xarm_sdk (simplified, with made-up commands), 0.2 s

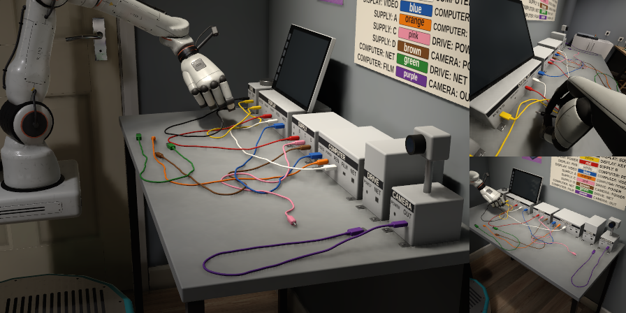R 638 65 844, 42 4 -91, 8 -100 -1, 0, tips 24 54 153, 27 79 157, 9 64 89, -14 61 79, -31 59 72. Base. Camera 189 -1816 1327, 23 92 -31, 97 -24 -1
arm.set_servo_cartesian([637.7, 65.2, 844.3, -179.6, -24.9, 4.1])
arm.set_gripper_position(0)
arm.move_thumb(24.5, 54.3, 153.2)
arm.move_index(26.7, 78.9, 156.7)
arm.move_middle(9.4, 63.8, 88.9)
arm.move_ring(-14.1, 60.7, 79.2)
arm.move_little(-31.3, 59.4, 72.3)
base.move(0.0, 0.0, 0.0)

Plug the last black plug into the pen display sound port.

arm.set_servo_cartesian([638.2, 53.6, 846.5, -180.2, -24.7, -2.9])
arm.set_gripper_position(1)
arm.move_thumb(26.7, 72.1, 144.2)
arm.move_index(29.9, 59.5, 144.5)
arm.move_middle(9.4, 63.2, 89.2)
arm.move_ring(-14.7, 60.3, 79.2)
arm.move_little(-30.3, 58.5, 72.9)
base.move(0.0, -0.2, 0.0)
